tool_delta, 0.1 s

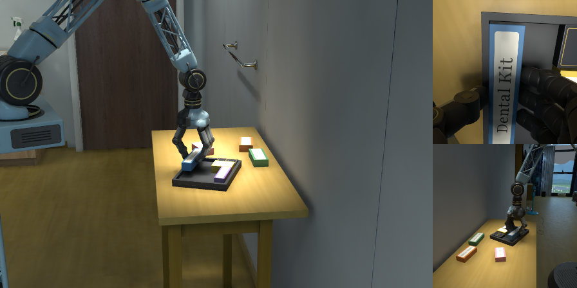R -84 709 2042, 0 100 -1, 97 0 -25, 33, tips 0 -30 176, 30 25 178, 0 26 178, -30 25 178. Camera 780, 0 31 95, 100 0 0

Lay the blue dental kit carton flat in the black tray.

R502500501500500500485t500507498i500497499m500498499r500497499
